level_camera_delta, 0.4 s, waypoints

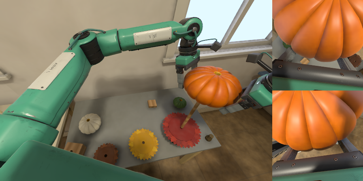R 349 327 249, -22 94 26, 76 -1 65, 100. L 234 329 379, 22 94 -25, -74 -1 -67, 100. Base. Camera 791, 0 72 69, 100 0 0

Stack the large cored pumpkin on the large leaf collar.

R495525505500500502499 L505525495499501499499 B500500500
